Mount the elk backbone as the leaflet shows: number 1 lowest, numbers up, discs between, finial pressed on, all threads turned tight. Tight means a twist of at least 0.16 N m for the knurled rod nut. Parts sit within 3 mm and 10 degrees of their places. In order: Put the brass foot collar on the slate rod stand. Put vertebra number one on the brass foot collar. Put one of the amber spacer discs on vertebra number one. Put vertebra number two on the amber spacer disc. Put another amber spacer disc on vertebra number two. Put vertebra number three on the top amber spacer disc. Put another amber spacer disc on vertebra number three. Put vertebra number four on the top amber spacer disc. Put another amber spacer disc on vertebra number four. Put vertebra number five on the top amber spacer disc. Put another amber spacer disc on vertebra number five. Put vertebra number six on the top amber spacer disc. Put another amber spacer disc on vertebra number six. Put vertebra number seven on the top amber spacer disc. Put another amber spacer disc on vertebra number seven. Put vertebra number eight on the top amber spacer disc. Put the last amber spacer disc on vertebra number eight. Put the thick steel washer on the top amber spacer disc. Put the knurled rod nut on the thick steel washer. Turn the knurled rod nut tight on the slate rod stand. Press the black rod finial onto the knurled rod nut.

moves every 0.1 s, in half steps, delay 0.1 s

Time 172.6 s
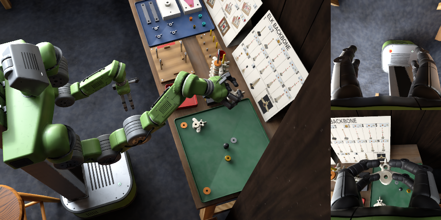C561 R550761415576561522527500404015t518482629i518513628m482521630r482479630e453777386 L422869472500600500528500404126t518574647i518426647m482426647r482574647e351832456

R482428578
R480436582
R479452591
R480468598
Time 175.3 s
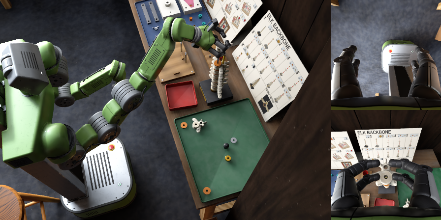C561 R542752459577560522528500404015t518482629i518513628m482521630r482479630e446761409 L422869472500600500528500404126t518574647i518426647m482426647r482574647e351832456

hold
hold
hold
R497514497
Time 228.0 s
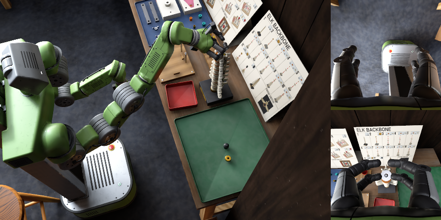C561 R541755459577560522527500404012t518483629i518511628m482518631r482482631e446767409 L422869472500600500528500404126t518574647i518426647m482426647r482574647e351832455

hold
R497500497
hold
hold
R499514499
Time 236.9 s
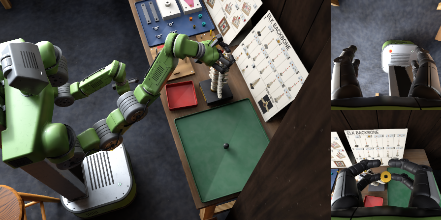C561 R543747444576561522528500404013t518483629i518513628m482518630r482481630e449762403 L422869472500600500528500404126t518574647i518426647m482426647r482574647e351832455

R490510576
R492518551
R496526525
R498526507
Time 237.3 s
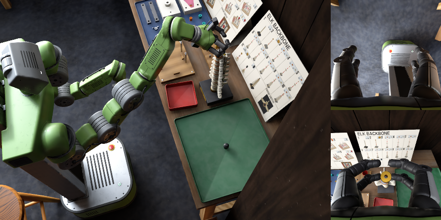C561 R541749460577560522528500404013t518483629i518513628m482518630r482481630e446761409 L422869472500600500528500404126t518574647i518426647m482426647r482574647e351832455

R499518499500500500500
hold
hold
hold
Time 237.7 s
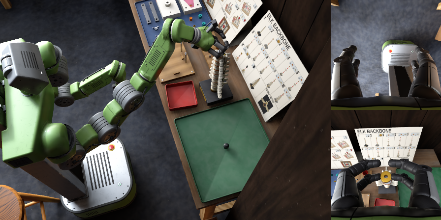C561 R542752460577560522528500404013t518483629i518513628m482518630r482481630e446763409 L422869472500600500528500404126t518574647i518426647m482426647r482574647e351832455

hold
R500498494
R499498493
hold
hold
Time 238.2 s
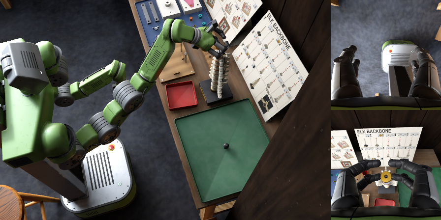C561 R542752459577560522528500404013t518483629i518513628m482518630r482481630e446764409 L422869472500600500528500404126t518574647i518426647m482426647r482574647e351832455

hold
R499504499
R499510499
R499512499
R499510499
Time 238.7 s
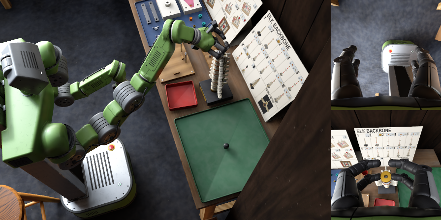C561 R542754460577560522528500404013t518483629i518513628m482518630r482481630e446765409 L422869472500600500528500404126t518574647i518426647m482426647r482574647e351832455

hold
R497500497
hold
hold
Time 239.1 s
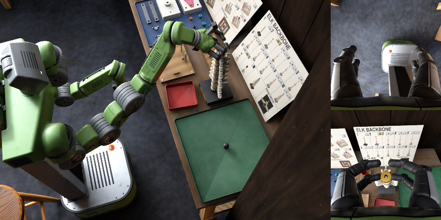C561 R542755460577560522528500404013t518483629i518513628m482518630r482481630e446766409 L422869472500600500528500404126t518574647i518426647m482426647r482574647e351832455

R497506497
R497514497
R499516499
R499514499
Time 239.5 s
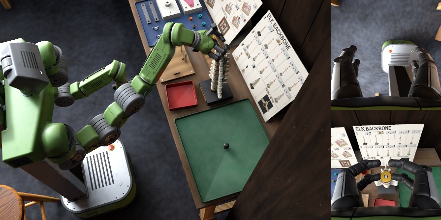C561 R542758460577560522528500404013t518483629i518513628m482518630r482481630e447769409 L422869472500600500528500404126t518574647i518426647m482426647r482574647e351832455

R497508497t500498500i500503501m500497498r500504498
R497504497t500495501i500508502m500502499r500498499
Rt500493502i500511503m500506500r500495500
Ri500510502r500494500
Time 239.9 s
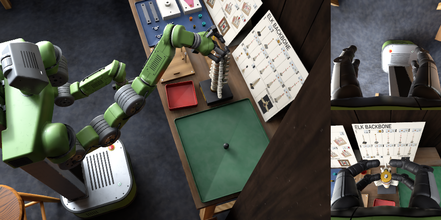C561 R542759460577560522528500404023t518479630i518518629m482521630r482480630e446770409 L422869472500600500528500404126t518574647i518426647m482426647r482574647e351832455

Ri500506501m500505501
Rm500502500
Rm500501500r500499500
hold
R496498496
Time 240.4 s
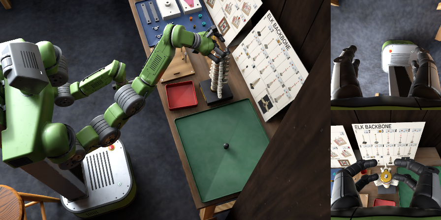C561 R542759460577560522528500404032t518476631i518524631m482525630r482475630e446770409 L422869472500600500528500404126t518574647i518426647m482426647r482574647e351832455

R482494492
R465488488
R453482486
R446478484e484516503
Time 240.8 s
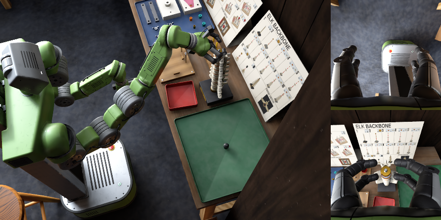C561 R537758458577560522528500404032t518476631i518524631m482525630r482475630e445772409 L422869472500600500528500404126t518574647i518426647m482426647r482574647e351832455

R436468482
R426458480
R419452479
R418452477
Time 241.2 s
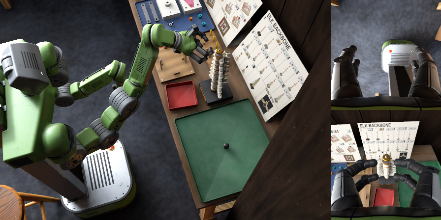C561 R523750454577560522528500404032t518476631i518524631m482525630r482475630e440774410 L422869472500600500528500404126t518574647i518426647m482426647r482574647e351832455

R422452479
R430458482
R448468484
R465478488
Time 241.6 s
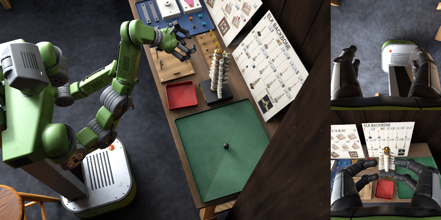C561 R507741451577560522528500404032t518476631i518524631m482525630r482475630e433771410 L422869472500600500528500404126t518574647i518426647m482426647r482574647e351832456

R482488492
hold
hold
hold
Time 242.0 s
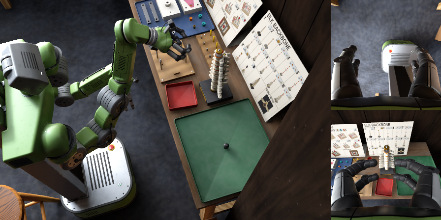C561 R504739450577560522528500404032t518476631i518524631m482525630r482475630e430769409 L422869472500600500528500404126t518574647i518426647m482426647r482574647e351832456

L499498499
L499494499
Re504506504 L499492499e501498501
R499500499e503506503 L499488499e500492500
Re501502501 L499486499e500488500
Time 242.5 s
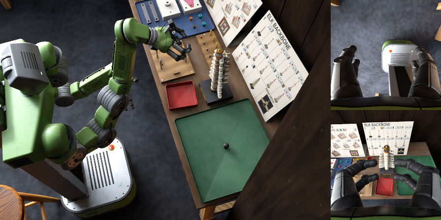C561 R504739450577560522528500404032t518476631i518524631m482525630r482475630e431769410 L422868472500600500528500404126t518574647i518426647m482426647r482574647e351831456

Re499502499 L499484499e500486500
R497500497e500502500 L499482499e500484500
Re499502499 L499480499e500480500
Re500500500 L499476499e500478500
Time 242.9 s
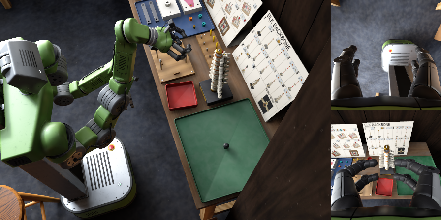C561 R504739450577560522528500404032t518476631i518524631m482525630r482475630e430769410 L422864472500600500528500404126t518574647i518426647m482426647r482574647e351827456

Re499498499 L499474499e500476500
Re499498499 L499472499e500474500
Re499500499 L499470499e503472500
Re499500499 L499468499e503470500
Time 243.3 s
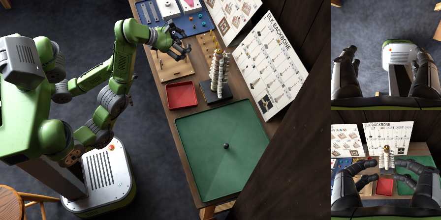C561 R504739450577560522528500404032t518476631i518524631m482525630r482475630e430769409 L422860472500600500528500404126t518574647i518426647m482426647r482574647e351823456

Re497498497 L499466499e503468500
Re497498497 L499464499e503466500
Re497498497 L499462499e501464501
R499500499e496498496 L499460499e501462501
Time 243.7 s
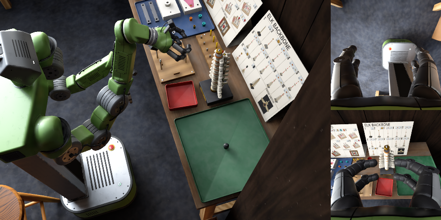C561 R504739450577560522528500404032t518476631i518524631m482525630r482475630e430769409 L422851472500600500528500404126t518574647i518426647m482426647r482574647e351814456

Re496496496 L499458499e503460500
Re495496494 L499456499e503460500
Re495496494 L499458499e501460501
Re495496494 L499460499e500460500
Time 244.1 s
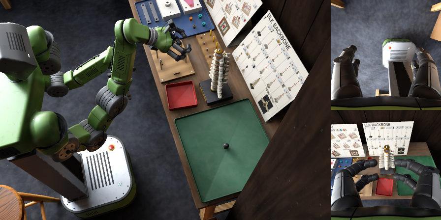C561 R504739450577560522528500404032t518476631i518524631m482525630r482475630e428768408 L422842472500600500528500404126t518574647i518426647m482426647r482574647e352805456

Re495494494 L499460499e500460500
Re495494494 L499458499e501460501
Re493494493 L499460499e500460500
Re493494493 L499460499e500460500
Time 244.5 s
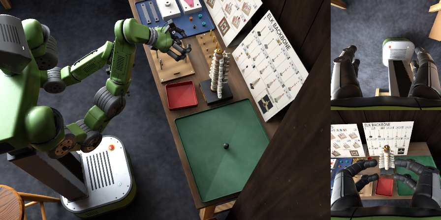C561 R504739450577560522528500404032t518476631i518524631m482525630r482475630e427767406 L422833472500600500528500404126t518574647i518426647m482426647r482574647e351796456

Re493492493 L497458497e501460501
Re492492491 L500458497e501460501
Re492492491 L500458497e501460501
Re492492491 L499458499e500460500
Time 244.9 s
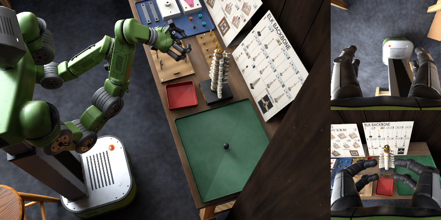C561 R504739450577560522528500404032t518476631i518524631m482525630r482475630e425765404 L422824472500600500528500404126t518574647i518426647m482426647r482574647e352787456

Re492492491 L499458499e500460500
Re491490490 L499458499e500460500
Re491490490 L499458499e500460500
Re491490490 L499458499e500460500
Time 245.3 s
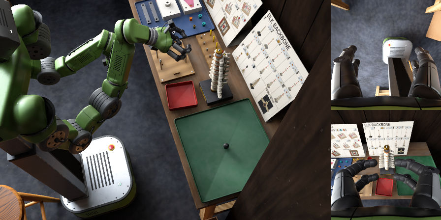C561 R504739450577560522528500404032t518476631i518524631m482525630r482475630e423763402 L422815472500600500528500404126t518574647i518426647m482426647r482574647e352778456

Re491488490 L497460497e500460500
Re491488490 L497460497e500460500
Re491488490 L499458499e500460500
Re489486488 L499458499e503460500
